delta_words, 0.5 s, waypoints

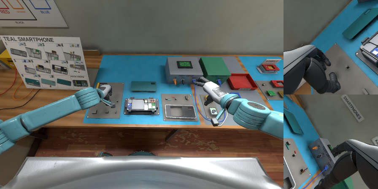R 295 459 296, 6 90 44, -36 -39 85, 96, tips 15 -12 123, 21 106 124, 4 106 125. L -180 543 312, 1 100 3, -3 3 -100, 15, tips 17 -25 106, 17 -67 108, 6 -44 74. Base. Head 0 58. Camera 586, 0 85 53, 100 0 0

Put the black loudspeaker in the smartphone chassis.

R right 0 tipaway 0 L left 20 down 10 away 7 tipleft 1 close 1t501498501i500500499m500500501 B500500500 E500499
